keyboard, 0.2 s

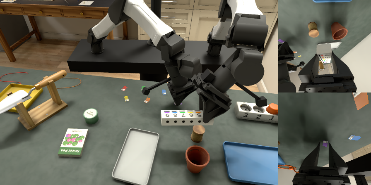R 140 563 584, 39 92 7, -16 -1 99, 28. L 186 439 394, -57 81 -14, -3 -19 -98, 40. Camera 580, -1 66 75, 100 2 0

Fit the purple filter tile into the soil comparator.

R> f4 L> x10
